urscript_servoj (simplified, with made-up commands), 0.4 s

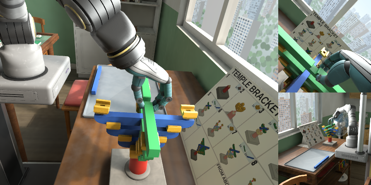R joints 68 35 25 74 20 52 -58, 464 -350 267, 1 6 -100, 100 0 1, 14, tips 13 26 104, 20 52 105, 5 52 105. Torso joints 588. Base. Camera 398 -684 493, 11 85 -51, 99 -7 10
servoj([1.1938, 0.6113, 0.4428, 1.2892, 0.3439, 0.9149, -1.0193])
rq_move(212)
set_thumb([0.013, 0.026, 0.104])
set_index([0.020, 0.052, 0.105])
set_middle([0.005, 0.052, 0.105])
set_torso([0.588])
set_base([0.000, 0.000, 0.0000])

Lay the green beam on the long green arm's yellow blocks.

servoj([1.1974, 0.6082, 0.4469, 1.3027, 0.3505, 0.9048, -1.0245])
rq_move(255)
set_thumb([0.013, 0.039, 0.100])
set_index([0.019, 0.047, 0.103])
set_middle([0.005, 0.045, 0.102])
set_base([0.000, 0.000, 0.0001])
